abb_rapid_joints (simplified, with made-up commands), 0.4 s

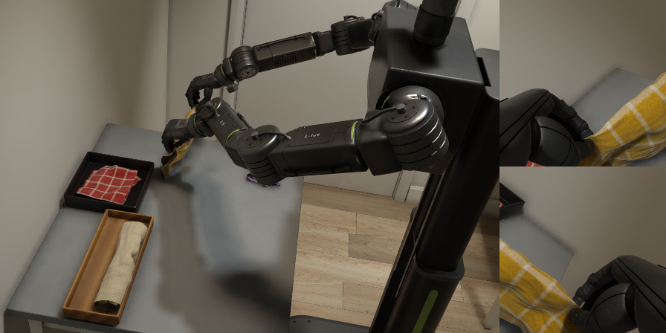R joints 21 57 -41 87 34 -32 40, 550 -376 104, 15 6 -99, 99 -6 15, 0, tips 14 36 102, 18 47 105, 3 48 104, -11 44 102, -23 45 92. L joints 55 -12 -91 49 13 -49 85, 563 -186 104, 12 -18 -97, -98 13 -15, 0, tips 14 -40 102, 17 -50 105, 4 -47 104, -10 -43 102, -23 -45 92. Torso joints 842. Base. Camera 286 1093 1111, 5 -78 -63, -98 -15 11
T_ROB_R: MoveAbsJ [20.7,57.0,-41.0,87.0,34.0,-32.3,39.8], v10, fine, tool0;
T_ROB_R: g_MoveTo 0.0;
T_ROB_R: Set_thumb [14.2,36.2,102.4];
T_ROB_R: Set_index [18.5,47.3,104.7];
T_ROB_R: Set_middle [3.5,47.7,104.4];
T_ROB_R: Set_ring [-10.6,43.6,102.1];
T_ROB_R: Set_little [-22.7,45.5,92.1];
T_ROB_L: MoveAbsJ [55.4,-12.3,-90.6,49.5,13.2,-49.0,84.6], v10, fine, tool0;
T_ROB_L: g_MoveTo 0.0;
T_ROB_L: Set_thumb [13.5,-39.8,101.7];
T_ROB_L: Set_index [17.3,-50.1,105.4];
T_ROB_L: Set_middle [3.6,-47.1,104.4];
T_ROB_L: Set_ring [-10.2,-43.3,101.6];
T_ROB_L: Set_little [-22.6,-45.4,91.9];
Set_torso [842.4];
Set_base [0.0,0.0,0.0];

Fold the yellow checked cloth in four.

T_ROB_R: MoveAbsJ [2.4,54.4,-27.9,91.5,12.4,-23.2,52.0], v200, fine, tool0;
T_ROB_R: Set_thumb [15.2,50.3,95.6];
T_ROB_R: Set_index [17.3,37.4,100.7];
T_ROB_R: Set_middle [4.1,45.0,102.8];
T_ROB_R: Set_ring [-10.6,44.4,102.1];
T_ROB_R: Set_little [-22.6,45.5,92.1];
T_ROB_L: MoveAbsJ [48.9,-9.2,-94.5,57.5,-5.1,-52.9,98.3], v100, fine, tool0;
T_ROB_L: Set_thumb [15.3,-51.3,96.4];
T_ROB_L: Set_index [17.4,-39.0,101.2];
T_ROB_L: Set_middle [3.8,-42.6,102.3];
T_ROB_L: Set_ring [-10.2,-43.2,101.6];
T_ROB_L: Set_little [-22.7,-45.3,91.9];
